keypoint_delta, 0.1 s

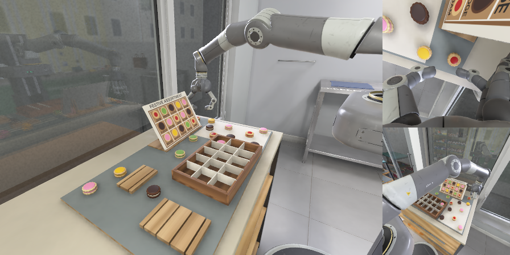R 52 339 1018, -1 100 -9, -97 1 24, 42, tips 0 -34 158, 30 122 159, 0 32 160, -30 124 157. Base. Camera 414, 0 41 91, 100 1 0

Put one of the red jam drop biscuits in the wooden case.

R479516497503501499495500502t500500500i500503497m500500500r500500500 B500500500
